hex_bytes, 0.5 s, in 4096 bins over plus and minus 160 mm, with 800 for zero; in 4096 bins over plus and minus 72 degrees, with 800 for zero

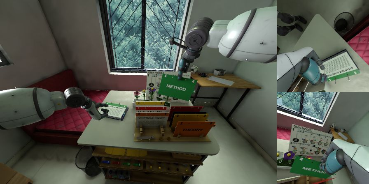R 261 225 540, -11 99 -2, 53 7 85, 0, tips 21 50 152, 25 66 155, 8 56 79. L -233 460 507, 38 40 83, -14 -86 49, 7, tips 21 -38 154, 24 -78 155, 8 -54 92. Base. Head 0 32. Camera 573, 0 53 85, 100 0 0

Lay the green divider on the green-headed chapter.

BFD59D8AB96A884A46FFF8008008008008008008008008006F495B82E69F574747F168008008008008008007FD7FC80D800800800800800
